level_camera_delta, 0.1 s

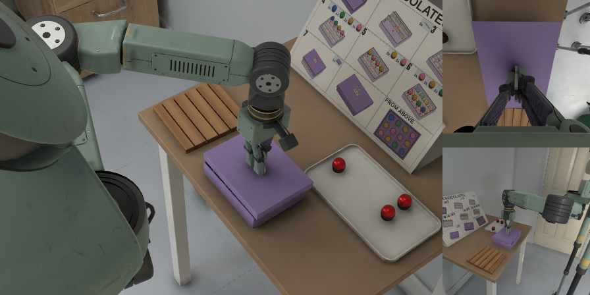R 70 977 788, -4 100 1, -82 -3 -58, 3. Base. Camera 1054, 0 76 64, 100 0 0

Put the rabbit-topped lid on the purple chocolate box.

R494502497500500501497 B500500500
